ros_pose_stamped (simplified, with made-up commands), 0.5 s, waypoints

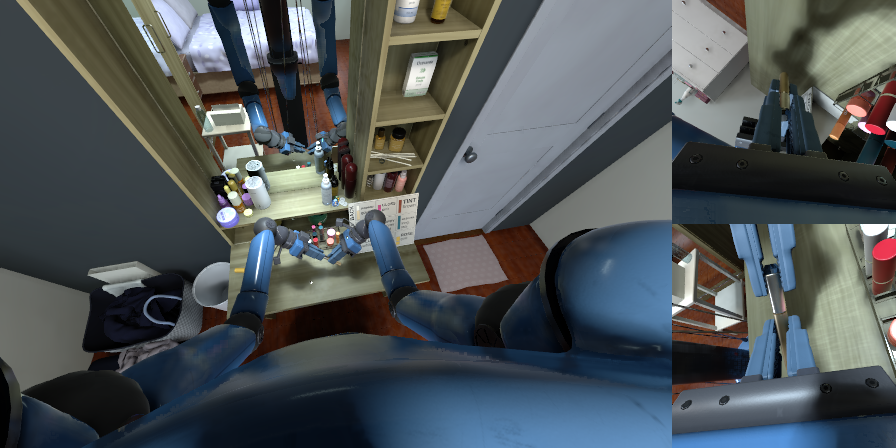R 444 -63 89, -26 75 -61, 92 1 -39, 13. L 456 -19 118, -26 -72 -64, 89 7 -45, 13. Base. Camera 98 -13 893, 52 -10 -85, -19 -98 0
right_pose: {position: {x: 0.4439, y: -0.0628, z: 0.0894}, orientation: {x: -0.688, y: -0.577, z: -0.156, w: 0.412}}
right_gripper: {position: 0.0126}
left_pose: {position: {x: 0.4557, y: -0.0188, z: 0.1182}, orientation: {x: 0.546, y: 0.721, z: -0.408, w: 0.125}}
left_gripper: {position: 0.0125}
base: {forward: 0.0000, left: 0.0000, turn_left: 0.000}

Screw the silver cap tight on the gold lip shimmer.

right_pose: {position: {x: 0.4438, y: -0.0628, z: 0.0892}, orientation: {x: -0.687, y: -0.579, z: -0.159, w: 0.409}}
right_gripper: {position: 0.0000}
left_pose: {position: {x: 0.4558, y: -0.0182, z: 0.1183}, orientation: {x: 0.841, y: 0.333, z: -0.287, w: 0.316}}
left_gripper: {position: 0.0000}
base: {forward: -0.0001, left: 0.0004, turn_left: 0.000}
